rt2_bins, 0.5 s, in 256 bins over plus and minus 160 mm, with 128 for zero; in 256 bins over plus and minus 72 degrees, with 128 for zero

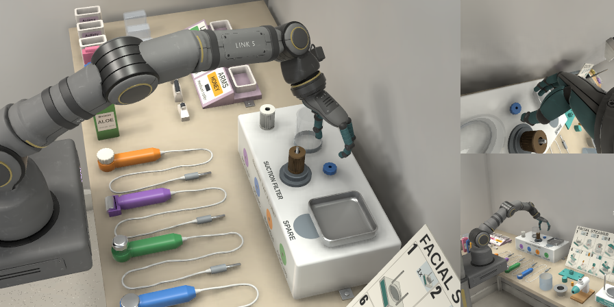R 656 -8 83, 4 1 -100, 50 -87 1, 50, tips 13 8 105, 18 71 106, 3 71 106. Base. Camera 248 -866 960, 17 70 -70, 97 -25 -1

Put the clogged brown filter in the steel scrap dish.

0 74 132 133 150 86 84 93 128 128 128 128 128 128 128 128 128 128 128 128
